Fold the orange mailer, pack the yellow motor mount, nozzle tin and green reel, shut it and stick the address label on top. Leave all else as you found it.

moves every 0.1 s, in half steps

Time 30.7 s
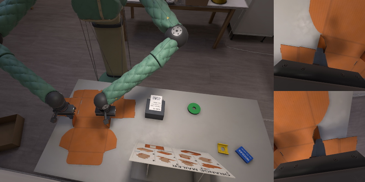C555 R392725361505600500400505502000e295624436 L447725359495600500400495503000e545623430

R549528501499500482500 L452526505501500518500
R538538503500500480500 L462536504501500518500e473542500
R528542503500500480500 L470544503500500517500e476542502
R517540500499500487500 L480540503499500514500
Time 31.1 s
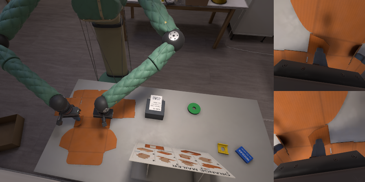C555 R399733361519598500402519502000e298632437 L439734359482598501402482502000e543630431

R509534501500500493500 L490534503
R503522502 L496522502
R498508503 L500508503
R492480504500500507500 L508480503499500494500
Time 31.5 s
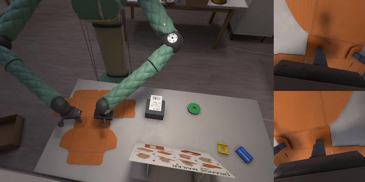C555 R400737361520598500402520502000e299636438 L439737360480598501402480503000e542633432

R482456504499500514500 L519456501499500484500
R466440502499500522500 L534440500498500479500
R448444504501500523500 L549442501499500477500e501454486
R433454503500500520500 L566456501500500480500e509464494
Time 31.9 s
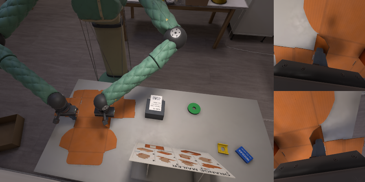C555 R391727361506600500400506502000e296627436 L447727359494600500400494503000e544625430

R424468506501500516500 L575466503499500484500e519472501
R430486521500500510500 L570486516500500490500
R441498536e466494520 L561498532
R446508560e457496528 L556508556
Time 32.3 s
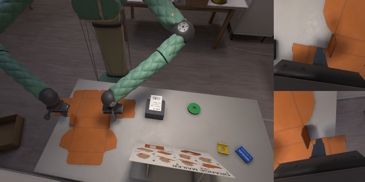C555 R378725366500600499400500502000e287622440 L461725364500600500400500503000e553620434

R449512579e451504536 L555512577
R462514596 L542516595
R479516606 L528516604
R487518612 L519516610e537510534
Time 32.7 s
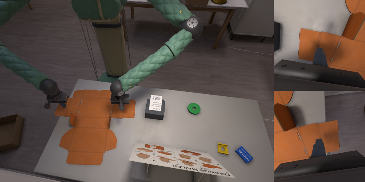C555 R371728386500600499400500502000e275622450 L469728383500600499400500503000e566620444

R490518612 L516516611e534508532
R491516610 L514516609e531510532
R491518607 L514518607e528516533
R493514591 L513514591e523512527
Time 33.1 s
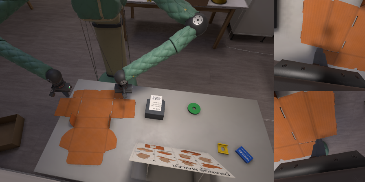C555 R369732408500600499400500502000e266624458 L472732406500600499400500503000e575621452

R494510572 L509512573
R497504542 L505504541
hold
hold
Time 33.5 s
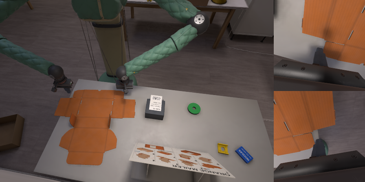C555 R368733415500600499400500502000e263625462 L473733413500600500400500503000e578623456

L500498500
hold
hold
hold
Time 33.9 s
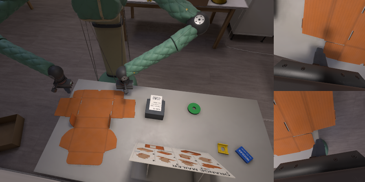C555 R368733415500600500400500502000e263625462 L473733413500600500400500503000e578623456

L502496504
hold
hold
hold
R504512501 L497512500
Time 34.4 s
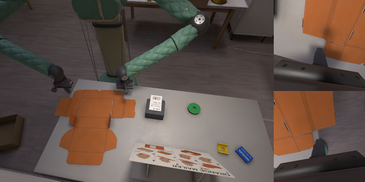C555 R368733415500600500400500502000e263625462 L473733413500600500400500503000e578622456

R507524500 L496524499
R506526502 L496526499
R506520502 L496518502
R508514503 L493512502
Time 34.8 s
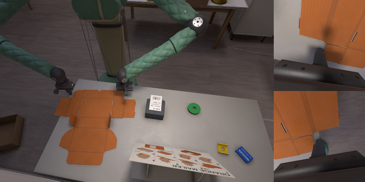C555 R370738415500600500400500502000e265628461 L473738412500600500400500503000e577625455

R508506503 L490506503
R509500501 L489502502
R512498501 L488498503
R512492501 L489492502
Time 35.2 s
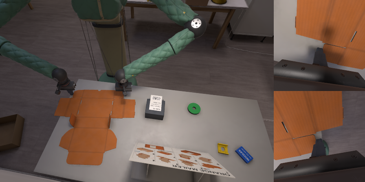C555 R371739415500600500400500502000e267629460 L471739412501600500400501503000e575627454

R509486501 L492484501
R509476501501500498500 L492474501e493490490
R512470501 L488468503e494486488
R516464502 L485464504
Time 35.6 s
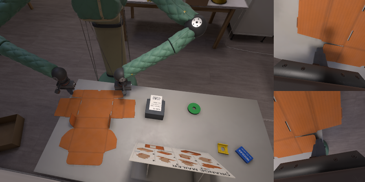C555 R372735415499600500400499503000e267627459 L470735412501600500400501503000e575624454

R518464503 L482464504
R523462502 L476462502
R520468503 L478468503
R500482503 L499482502500500503500
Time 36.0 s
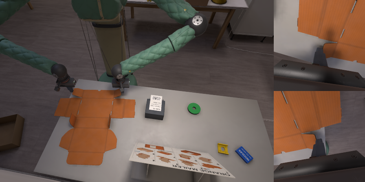C555 R375728415499600500400499503000e267625458 L467728412501600500400501503000e575622452

R478500503e491496509 L523502502
R469524505e492504511 L532524501
R475542504e500516507 L525542503
R488548503e510524500 L512548504
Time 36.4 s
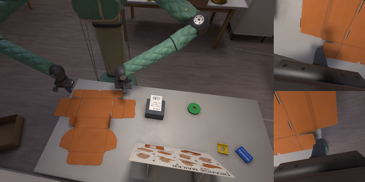C555 R371733415500600500400500502000e265625461 L472733412500600500400500503000e577623455

R497540500e515522493 L502540501
R503522500 L496522499
R506508502 L493508502
R509496501 L490496503
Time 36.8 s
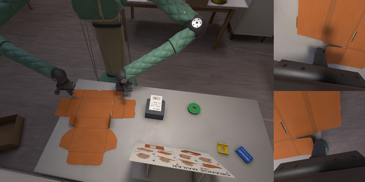C555 R371739415500600500400500502000e266628460 L472739412500600500400500503000e576626455

R510490503 L488490503
R510478503 L488478503
R512468501 L488466503
R519460501 L482458501e489488485
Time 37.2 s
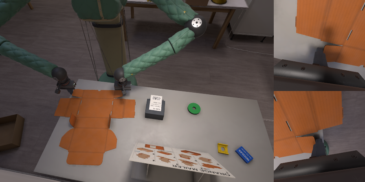C555 R373735415500600500400500503000e267627459 L469735413500600500400500503000e575625454

R526456502 L474456501e484484478
R533456502 L466456502
R542458501 L458460504
R552466501 L448468504
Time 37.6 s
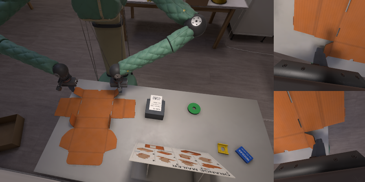C555 R380727415500600500400500502000e270625456 L463727413500600500400500503000e573622450

R556476501 L445476504
R560490499499500494500 L439488505501500506500
R559504501499500487500 L439502505501500513500e465518477
R556518501500500483500 L442518505500500517500
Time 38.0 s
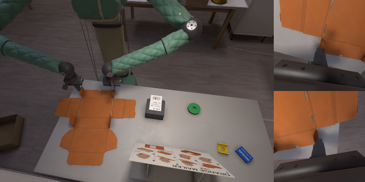C555 R392725414504600500400504502000e276627451 L451725413496600501400496503000e566625445

R549528501499500482500 L450528503499500519500
R539536501497500480500 L462538504500500520500
R530542502499500482500 L470542503501500518500
R518540503501500486500 L482540501501500513500
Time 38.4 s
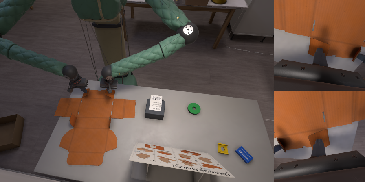C555 R400732414517599499401517502000e278635452 L442732413483599501401483502000e564631446

R509536501500500490500 L489536502499500509500
R502524501e510512497 L496522502
R499508502500500500500 L500508503500500500500
R492482501500500507500 L509482501500500493500e489484485
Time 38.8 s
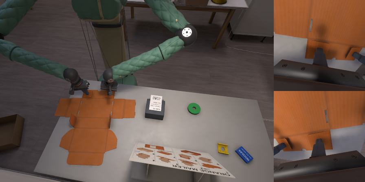C555 R402737414521598500402521502000e279637452 L441737413479598501402479503000e563635447

R480456503501500516500 L519456501499500484500
R465442504499500522500 L534442500498500479500
R449444505500500524500 L550444502499500477500
R432454505502500521500 L566454501501500478500
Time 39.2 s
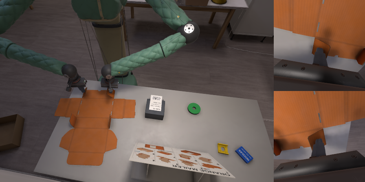C555 R395728414507600499400507503000e277629450 L448728413492600500400492503000e565627445

R423468503501500516500 L574468500500500483500e527466510
R425486495500500510500 L573486489e530474517
R430500484 L570500479e529482521
R425510467 L573510464e528488523
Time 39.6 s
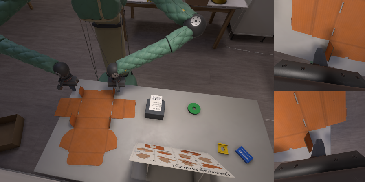C555 R380724413500600500400500503000e270624455 L462725411500600500400500503000e573621450

R413516454 L584516450e526488522
R409520446 L585520438
R407520437 L588520430
R414520437 L581520433
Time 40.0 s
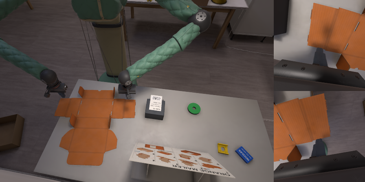C555 R361729401500600500400500503000e263621461 L480729398499600500400499503000e579619456

R416520439 L578520433
R427518447 L567516442e497502498
R443512459 L552512456e491500491
R469504478 L530504475
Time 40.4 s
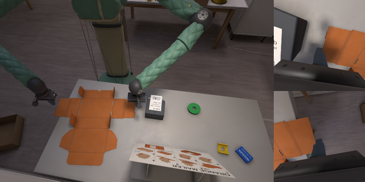C555 R346733390500600500400500503000e260620464 L495733386500600501400500503000e581618457

R489500495
hold
hold
L500498503
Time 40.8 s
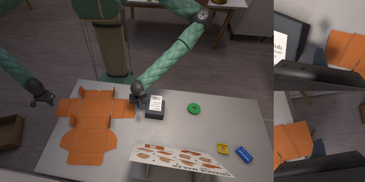C555 R345733389500600500400500503000e260620464 L496733385500600500400500503000e581618458

hold
hold
L499500502
hold
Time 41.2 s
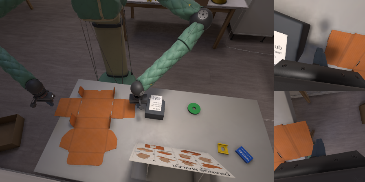C555 R345733389500600500400500503000e260620464 L496734385500600500400500503000e581618458

L499498502
hold
hold
R504506501 L497506500
R508516499 L494516501
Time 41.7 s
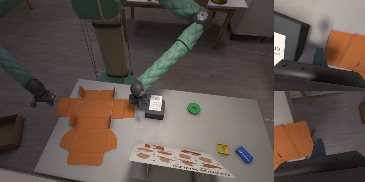C555 R345735389500600500400500503000e260621464 L496735384500600500400500503000e581618457

R510518497 L494518501
R508516499 L494514501
R509514501 L493512502
R508514503 L493512502
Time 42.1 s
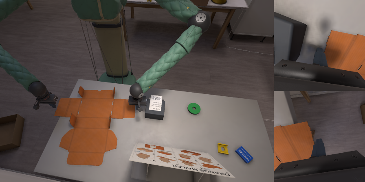C555 R347738388500600500400500503000e263623462 L494739384500600500400500503000e579621456

R505508504 L493508502
R506502502 L492502501
R512498501 L486500502
R516496502 L483498503
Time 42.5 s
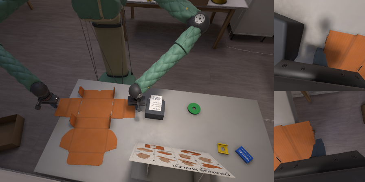C555 R349739388500600500400500503000e264624461 L493739384500600500400500502000e578622455

R513492502 L483494503500500500500
R507486500 L488488503
R509482501 L488482503
R510480503e508494489 L490478503
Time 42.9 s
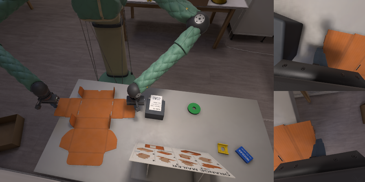C555 R350737388499600500400499503000e264624461 L492738384501600500400501502000e577621455

R512476504e508494489 L488476503
R513474502e507494490 L486474502
R514472501 L483472503
R519468501 L480468503
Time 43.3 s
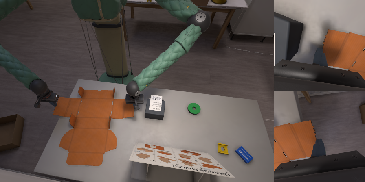C555 R351732388498600500400498503000e264621460 L490733384501600500400501502000e578619455

R522466501 L478466503e487490483
R523470502 L473468503
R526474502 L472472504
R528476503 L470476503
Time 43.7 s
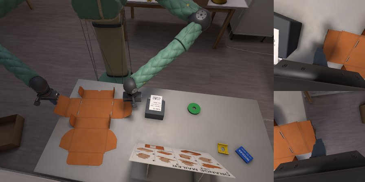C555 R355726388499600500400499503000e264619459 L487726384501600500400501502000e578616453

R529480501 L470480503
R529484501 L470484503
R529486501 L469486505
R530488502 L468488504
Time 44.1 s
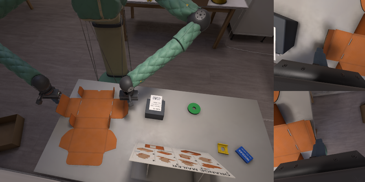C555 R360723388499600500400499503000e266618457 L481723385501600500400501502000e576616451

R530488502 L468490504
R529490501 L468494504
R530500502 L468504504
R533510502 L465514504
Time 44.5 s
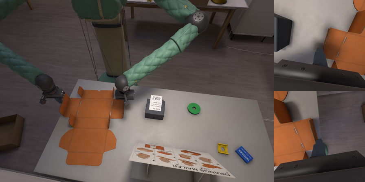C555 R367722388500600500400500503000e269618454 L475722385500600500400500502000e573616449

R539518501 L458522504e461516469
R547518500 L450518503
R552522501 L448520504
R546528501e547526470 L454530506
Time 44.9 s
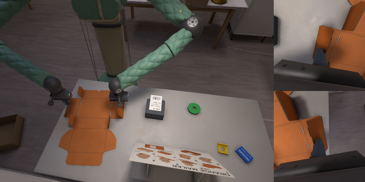C555 R376727387499600500400499503000e276622449 L465727385500600500400500502000e566620444

R536534502e540524475 L462536504
R528538503 L472538504
R518536503 L482536504
R509526501 L493528502
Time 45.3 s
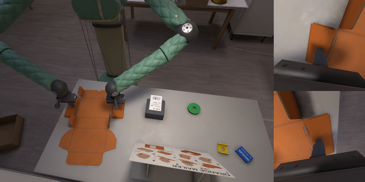C555 R382735387500600500400500503000e282627446 L460735385500600500400500502000e561625441

R503514502 L496514502
R499500502 L500500503
R489472502 L509472501
R479448502 L520448503e513476502
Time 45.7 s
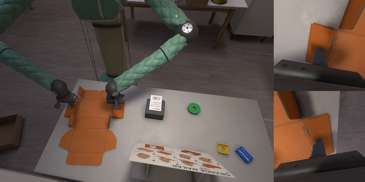C555 R381733387500600500400500503000e281627446 L461733385500600500400500502000e561625441

R462438502 L536438502e526466509
R448444504 L552444501e533468516
R434466506 L566466501e535480523
R428490504 L572490500
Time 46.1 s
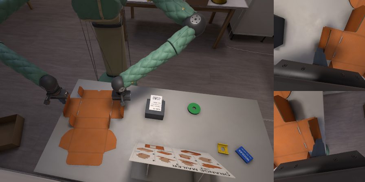C555 R369723388500600500400500503000e272620451 L473724385500600500400500502000e570618446

R440530504 L559528501
R462554502 L537554500
R479546502500500500500 L520544500
L507514500
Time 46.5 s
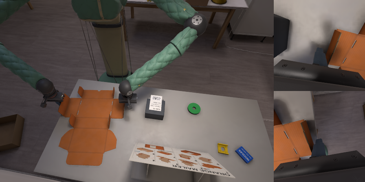C555 R362732388500600500400500502000e269623455 L480732385500600500400500502000e573621450

hold
hold
hold
hold
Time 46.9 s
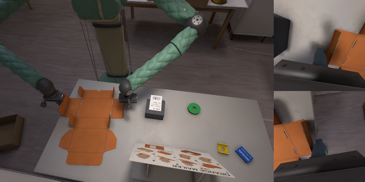C555 R362732388500600500400500503000e268622456 L480732385500600500400500502000e573620450

L497498500
L497496500
hold
hold
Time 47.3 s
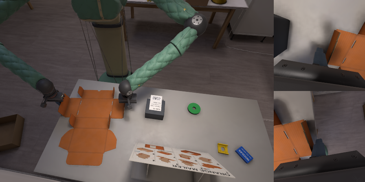C555 R362732388500600500400500503000e269622455 L480732385500600500400500502000e573620450

hold
R504518501 L486518502
R512538501 L473538503e462526474
R514538501 L475538504
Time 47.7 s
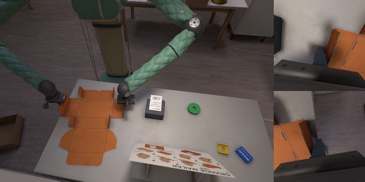C555 R363737388500600500400500503000e270625455 L476737385500600500400500502000e570623448

R513520499 L484522501
R510510503 L488510503
R509502504 L489502505
R512498504 L488496503
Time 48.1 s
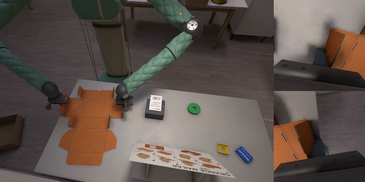C555 R366739388500600500400500503000e273627453 L474739385500600500400500502000e568625447

R513496502 L486496502
R510490500 L487490501
R507482500 L492484501
R509476501 L493474502
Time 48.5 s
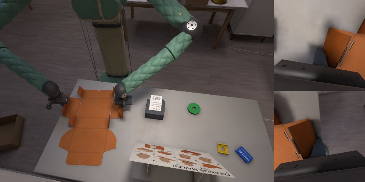C555 R367737387499600500400499503000e273626453 L473738385501600500400501502000e567625446

R509472501 L492470504
R510466503 L488464503
R516460502 L483462503e486490485
R523456502 L476458502e484486481
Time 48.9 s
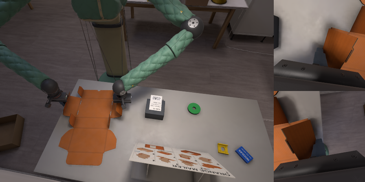C555 R369731387499600500400499503000e273624452 L471731385501600500400501502000e568622446

R532456501e517488480 L469458502
R537460500e522488477 L462460504
R542466501 L458466504
R547474500 L453476503
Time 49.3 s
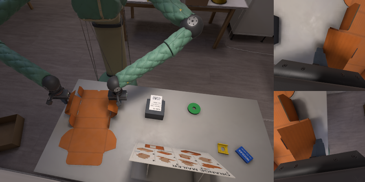C555 R375723387499600500400499503000e275620449 L464723385501600500400501502000e566618443

R549484501 L450486503
R546492501 L453494503
R534492500 L465492504
R489486502 L510486503
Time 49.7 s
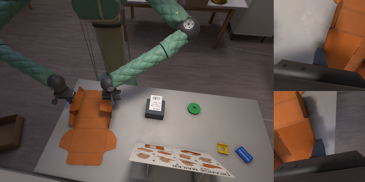C555 R383722387500600500400500502000e280621445 L456722385500600500400500502000e561620439

R445476504 L553474502
R422462508 L576460501e546472529
R431454509 L569454504
R458468504 L540468502
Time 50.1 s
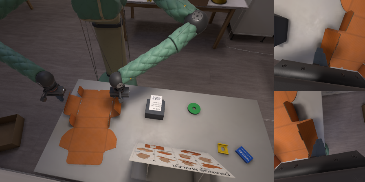C555 R369714388500600500400500503000e270616452 L470714385500600500400500502000e571614446

L517490500
hold
hold
L499498502
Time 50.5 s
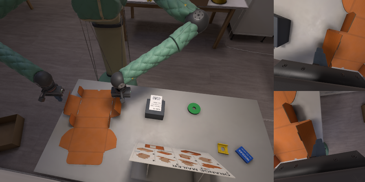C555 R369714387500600500400500503000e269615453 L471715385500600500400500502000e572613447

hold
R498494506
R498494506 L501494506
hold
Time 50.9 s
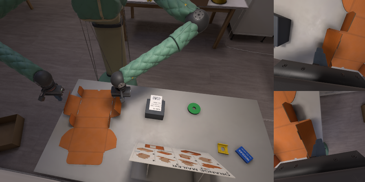C555 R368714388500600500400500503000e269615453 L471714385500600500400500502000e572613447

hold
hold
R498496513500506500520 L499492492500508500520
R493494527498514499500 L499484482500518500500
